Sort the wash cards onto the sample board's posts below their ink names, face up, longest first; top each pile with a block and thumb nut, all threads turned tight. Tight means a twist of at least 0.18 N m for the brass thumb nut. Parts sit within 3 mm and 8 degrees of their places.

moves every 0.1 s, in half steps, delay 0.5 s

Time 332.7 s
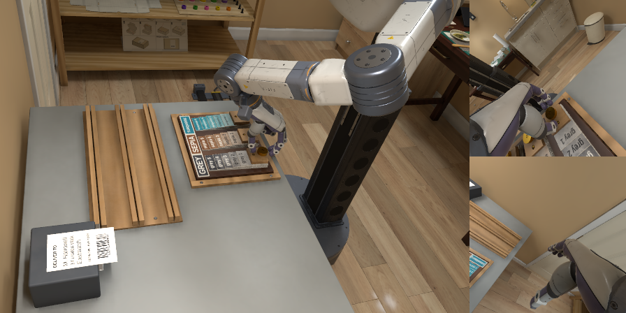C542 R490593520500600500405500470096t515488623i521606624m504606625r487607622l472604602e509559611 L549671448501600499404501472031t515476624i524430625m506430625r490461563l478460556e581587403

L502500500500388502500r500499501l500500501e590480474
L502500500500396502500
L502500500500400502500
L502500500500414502500
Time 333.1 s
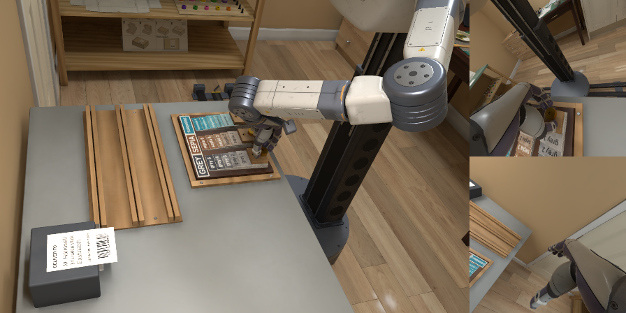C542 R490593520500600500405500470096t515488623i521606624m504606625r487607622l472604602e509559611 L549671448501600499456500410031t515476625i524430625m506430625r490461565l478461559e598586395

L502500502500430502500
L502500504500440502500
L502500504500444502500e534504500
L502498504500442502500e540520505
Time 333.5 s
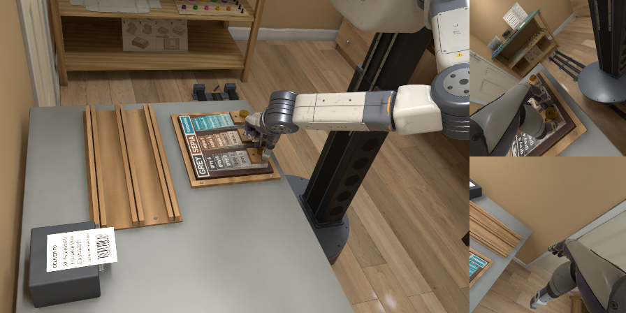C542 R490593520500600500405500470096t515488623i521606624m504606625r487607622l472604602e509559611 L549671447501600499531499405031t515476625i524430625m506430625r490460566l478461559e615582391

L502500502500442500500e541532509
L500500500500440500500e541540513
L498500498500438502500
L498500500500428502500
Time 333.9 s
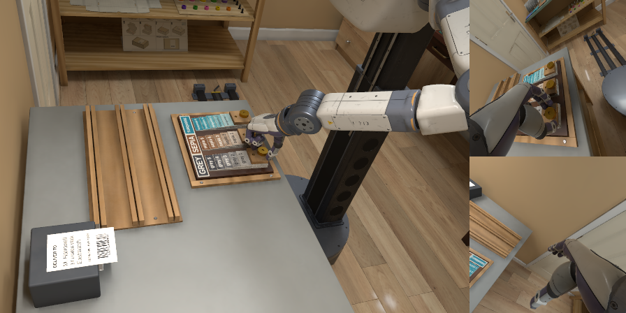C542 R490593520500600500405500470096t515488623i521606624m504606625r487607622l472604602e509559611 L549671448501600499571499429031t515476625i524430625m506430625r490460566l478461559e622580390

L498500500500414502500
L498500500498402500500
L498500500498394500500
L498500502498398500500
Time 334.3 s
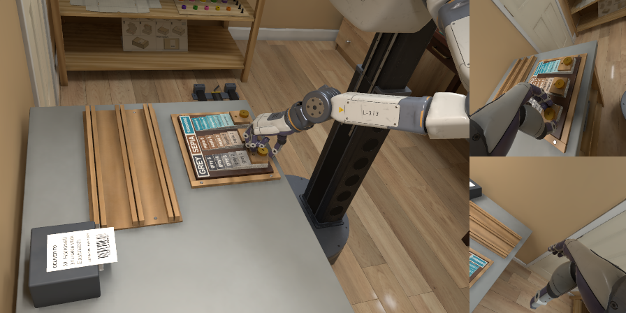C542 R490593520500600500405500470096t515488623i521606624m504606625r487607622l472604602e509559611 L549671448501600500594499465031t515476625i524430625m506430625r490460566l478461559e630587392

L500500502498414500500
L500500502498442500500
L500502502498472500500
hold
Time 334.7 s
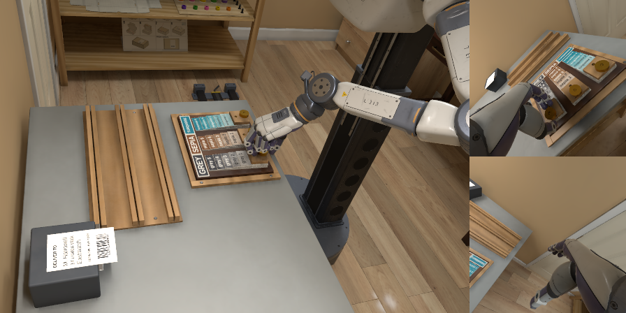C542 R490593520500600500405500470096t515488623i521606624m504606625r487607622l472604602e509559611 L549671448501600501595499530031t515476625i524430625m506430625r490460566l478461559e630601398

hold
L502500500
L500500500500502498500t500495500i500505500m501505500
L500500500500504498500
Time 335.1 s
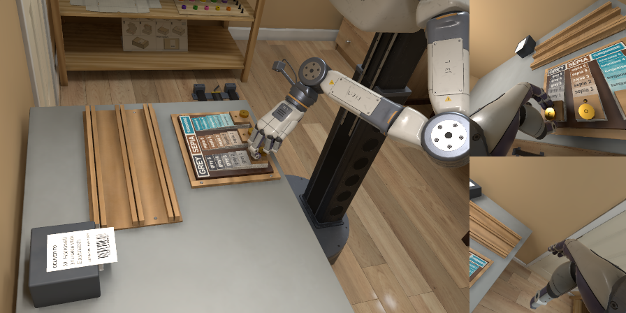C542 R490593521500600500405500470096t515488623i521606624m504606625r487607622l472604602e509559611 L549670448499600500573500569031t515476625i524430625m506430625r490460566l478461559e626614406

L500500500500504500500t500495500i500505500m500505500
L500500500500506500500t500499500i500505500m500505500
L500500500500506500500i500505500m499500500
L500500500500506500500
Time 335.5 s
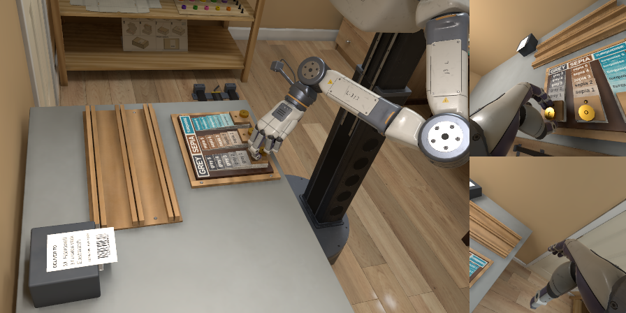C542 R490593520500600500405500470096t515488623i521606624m504606625r487607622l472604602e509559611 L549671448500600500573500568029t515475625i524431625m506432625r490460566l478461559e626614406

L500500500500512500500t500492498i499502499m500503499r500500499
L500500500500528500500t501486496i499505498m500506498r500500497l501500497
L500500500500554500500t500490498i499503499m500504499
L500500500502584500500t500490498i499504499m500504499r500500497e524414450
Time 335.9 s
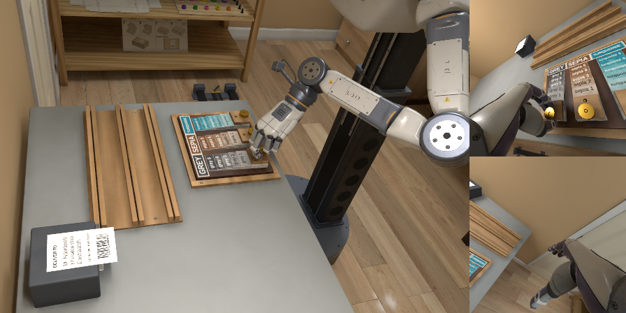C542 R490593520500600500405500470096t515488623i521606624m504606625r487607622l472604602e509559611 L549670448500600500575500566021t515473625i524437626m506436626r490460566l478461559e626613405

L500500500502602500500t500488497i499505498m500505498r500500497l501500498
L500500498502604500500t500487496i499506498m500506498r500500497l501500498
L500500500502596500500t500485496i499507498m500507498r500500497l500500498
L500500500502580500500t500484495i499508498m500508497r500500497l500500498
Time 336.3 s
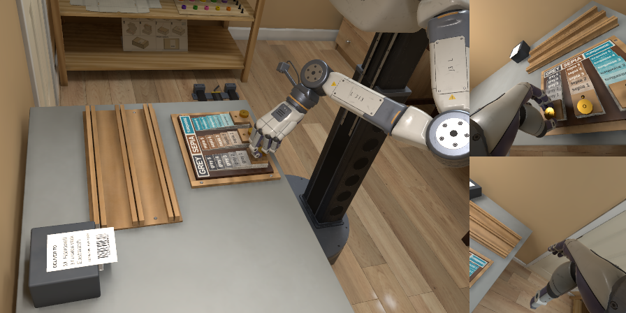C542 R490593521500600500405500470096t515488623i521606624m504606625r487607622l472604602e509559611 L549671448501600500584500554019t516471624i524438625m506437625r490460564l479461558e628611403

L500500500502568500500t500483495l500500498
L500500498502560500500t500486496i499506498m500507497r500499498l500499498e475464487
L498500498502558500500t500488497i499505499m500505498
L498500498500558500500r499499498l500499499
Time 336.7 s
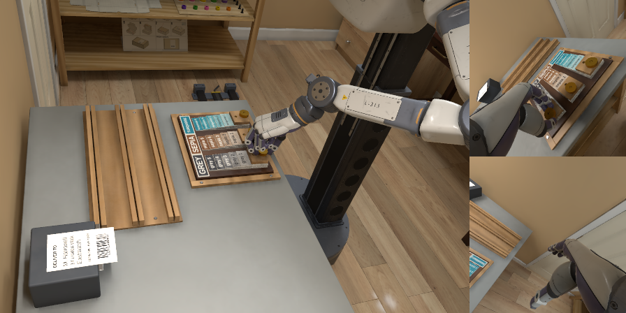C542 R490593520500600500405500470096t515488623i521606624m504606625r487607622l472604602e509559611 L549671448501600499598499480018t516471624i523438625m506437625r490460560l479460555e631591393

L498500500500558500500t500486496i499506498m499506498r499499499l500499499
L498500500500558500500t500485495i499507497m499507497
L498500500500566500500t500483495i499508497m500508497r500498499l500499499
L498500500502584500500
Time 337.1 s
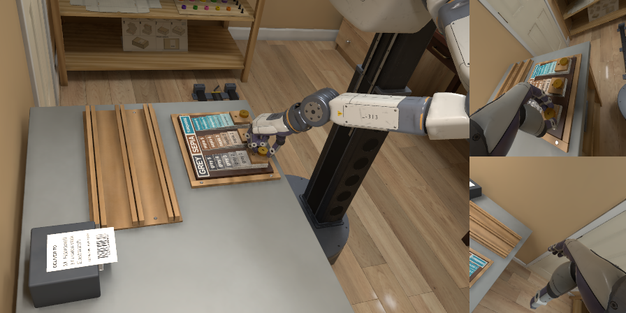C542 R490593520500600500405500470096t515488623i521606624m504606625r487607622l472604602e509559611 L549671448501600500579499439019t516471624i524438625m506437625r491459558l479460552e626584391

L498498502502600500500m500508497
L498498502500610500500e418526517
L498498502500614498500
L498498502500616498500
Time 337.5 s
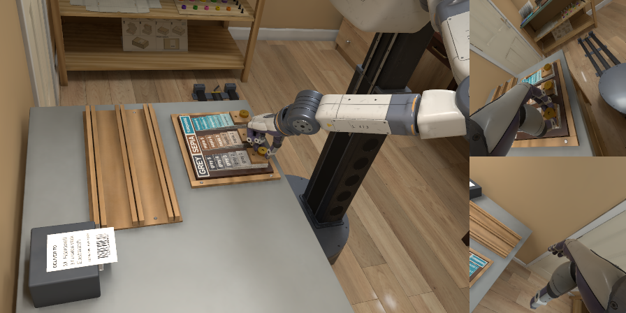C542 R490593520500600500405500470096t515488623i521606624m504606625r487607622l472604602e509559611 L549671448501600499552499415018t516471624i524438625m506437625r490459557l478459551e622583390

L498498502500614498500e406516533
L498498504498616500500
L500498504498614500500e415502536
L500498504498616498500e419492537
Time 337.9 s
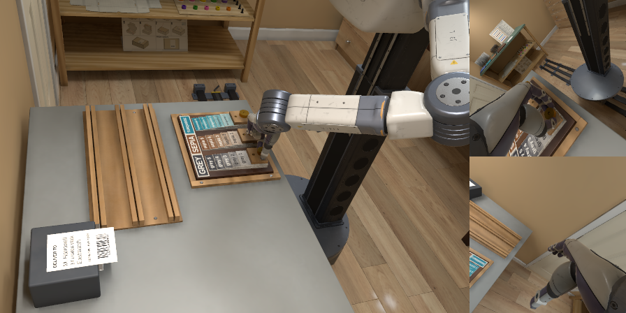C542 R490593520500600500405500470096t515488623i521606624m504606625r487607622l472604602e509559610 L549671447499600500483500401018t516471624i524438625m506437625r490457556l478458551e610588393

L500498502498616498500
L500498502498616500500e440490531
L500498502498614500500
L500498504498614500500e455478523
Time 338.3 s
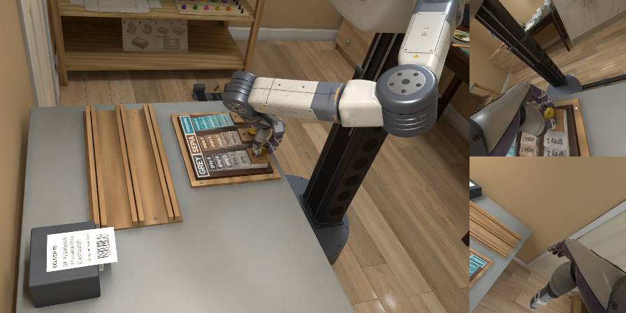C542 R490593520500600500405500470096t515488623i521606624m504606625r487607622l472604602e509559610 L549671447499600501417500445018t516471624i524438625m506437625r490457556l478458551e592591399

L500498504498610500500t498484495e455464521
L500498502498592500500
L502498502498568500500e477472509
L502498502498534500500
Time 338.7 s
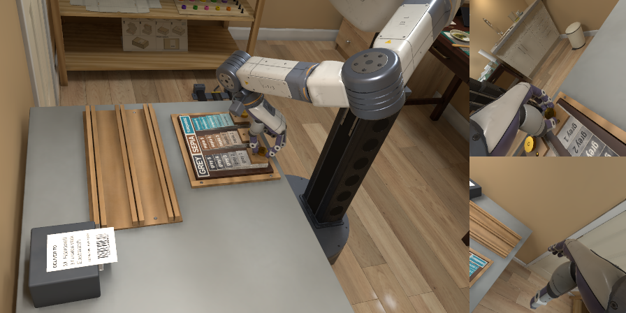C542 R490593520500600500405500470096t515488623i521606624m504606625r487607622l472604602e509559611 L549671447500600501403500523018t516471624i524438625m506437625r490457556l478458551e578589405

hold
L502498500500502500500
hold
hold
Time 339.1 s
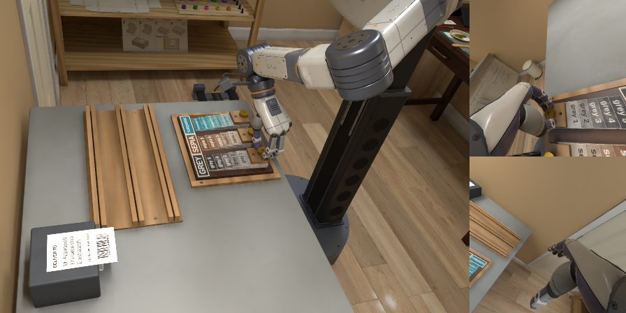C542 R490593521500600500405500470096t515488623i521606624m504606625r487607622l472604602e509559611 L549671448501600500445500584018t516471624i524438625m506437625r490457556l478458551e569582410

L502498502498498502500t499488497i499505499m500506498
L502498502498494502500t500497499i500501499m500502499
L502498502500478502500t500501500i500499500m500499500
L502500502500458500500t500503500i500497500m500497500
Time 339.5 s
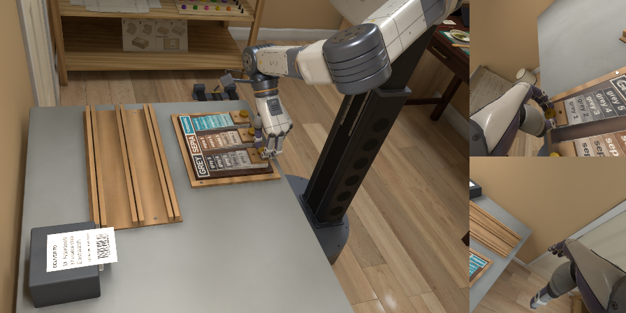C542 R490593520500600500405500470096t515488623i521606624m504606625r487607622l472604602e509559611 L549671447501600500449500586018t516471624i524438625m506437625r490457556l478458551e569581410

L500500500500426500500t500505500i500494500m500495500
L500500500500402500500i500493500m500494500r500501502l500501501e521516488
L498500500500390500500t500502500m500497500r500502506l501502505
L500500500500386500500i500498500r500501504l500502504
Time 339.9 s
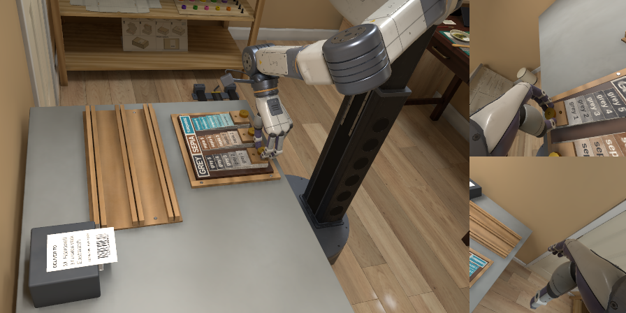C542 R490593520500600500405500470096t515488623i521606624m504606625r487607622l472604602e509559611 L549671448500600500444500583021t516472624i524437625m506436625r490457556l478458551e569582410

L500500498500386500500l501501506e550508470
L500500498500386500500r500502503
L500500500500386502500r500502504l501501504
L502500500500386502500l500500502e577498461
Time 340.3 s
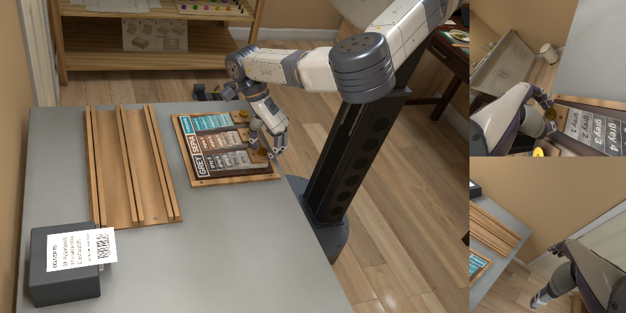C542 R490593521500600500405500470096t515488623i521606624m504606625r487607622l472604602e509559611 L549671448500600500409500542031t515476624i524431625m506430625r490458557l478459552e572584408

L500500498500386502500r500500502l500500501
L500500498500386502500
L502502498500386502500r500499501e594486469
L502500500502388502500r500499501
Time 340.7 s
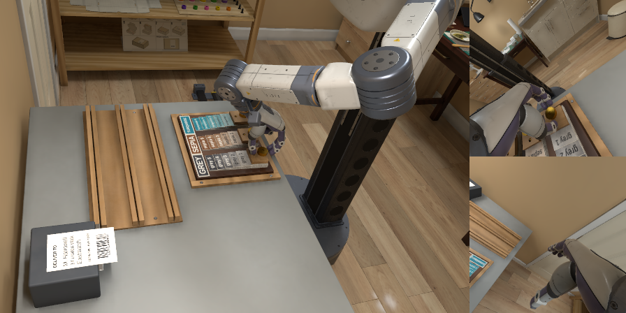C542 R490593520500600500405500470096t515488623i521606624m504606625r487607622l472604602e509559611 L549671448501600500412500453032t515477624i524430625m506430625r490461563l479461559e585587401

L502500500502394502500
L502500500500402502500
L502500500500414502500e552476490
L502500502500430502500
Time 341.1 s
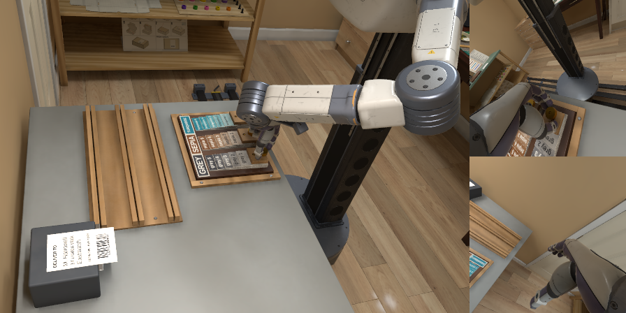C542 R490593520500600500405500470096t515488623i521606624m504606625r487607622l472604602e509559611 L549671448501600499475499403032t515477624i524430625m506430625r490460565l479461560e602585393

L500500504500440502500
L500500504500444502500e538508500
L502500502500442500500
L502500500500440500500e543532509
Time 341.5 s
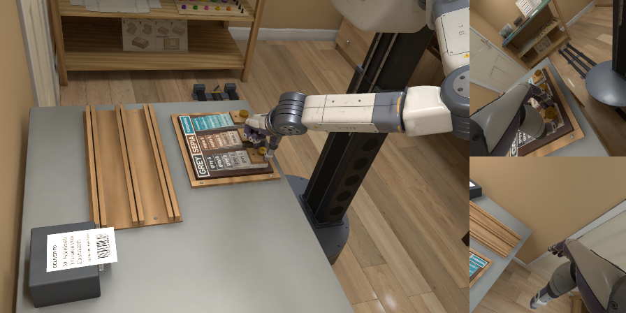C542 R490593520500600500405500470096t515488623i521606624m504606625r487607622l472604602e509559611 L549671447501600499538499408032t515477624i524430625m506430625r490460566l479461560e615582391

L500500500500440502500e543540513
L500500500500440500500
L498500500500428500500
L498500500498414500500
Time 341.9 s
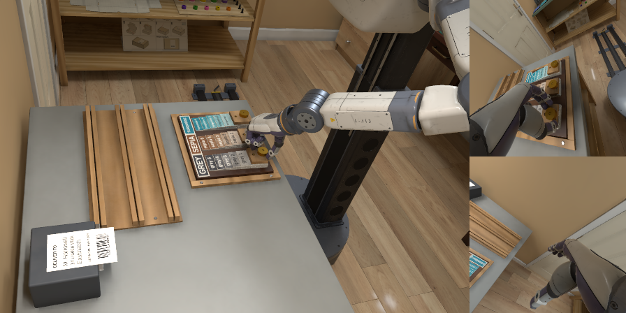C542 R490593520500600500405500470096t515488623i521606624m504606625r487607622l472604602e509559611 L549671448501600500578499437032t515477624i524430625m506430625r490460566l479461560e624581390

L498500500498404502500
L498500500498392502500
L500500502498396502500
L500500502498414500500
